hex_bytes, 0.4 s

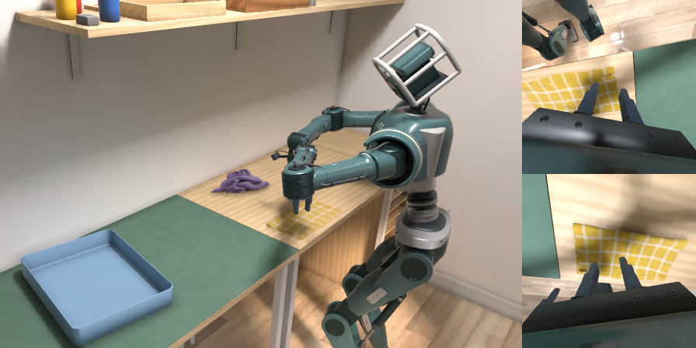R 172 828 1654, 2 100 3, 28 -3 96, 38. L 193 828 1545, 3 100 2, -87 3 -48, 38. Base. Camera 1723, 3 41 91, 100 -6 0

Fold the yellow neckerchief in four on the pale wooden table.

A4E60A7847E27D1C18A847C681D7968217E63EFA80800800800
